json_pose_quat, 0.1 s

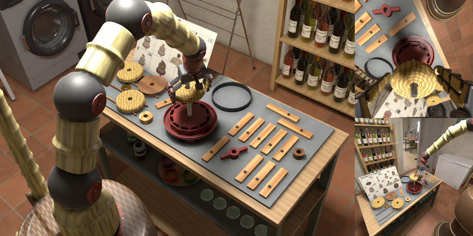R 627 303 217, 9 26 -96, -94 34 0, 128. Base. Camera -109 -673 1315, 40 58 -71, 78 -62 -7
{"arm": {"position": [0.627, 0.303, 0.217], "rotation": [0.113, -0.569, 0.810, 0.080], "gripper": 0.128}, "base": [0.000, 0.000, 0.000]}

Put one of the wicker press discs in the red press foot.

{"arm": {"position": [0.627, 0.303, 0.178], "rotation": [0.115, -0.569, 0.810, 0.080], "gripper": 0.118}}
